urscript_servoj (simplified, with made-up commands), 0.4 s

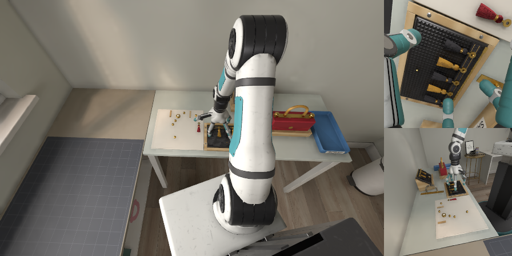R joints 20 38 117 0 25 35, 488 -153 108, 0 0 -100, 58 -82 0, 105, tips 0 -66 147, 113 -37 129, 34 47 147, -34 47 147, -113 -37 129. Torso joints 750. Camera 9 162 924, 52 -19 -83, -34 -94 0
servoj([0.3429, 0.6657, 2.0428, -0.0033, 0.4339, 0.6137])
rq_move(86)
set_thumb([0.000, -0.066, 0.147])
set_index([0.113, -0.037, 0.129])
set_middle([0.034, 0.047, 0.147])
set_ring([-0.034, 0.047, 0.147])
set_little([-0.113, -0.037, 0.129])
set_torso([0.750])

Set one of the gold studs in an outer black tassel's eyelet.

servoj([0.1474, 0.7170, 2.0157, -0.0030, 0.4039, 0.2897])
rq_move(138)
set_thumb([0.000, -0.053, 0.147])
set_middle([0.023, 0.031, 0.141])
set_ring([-0.023, 0.031, 0.141])
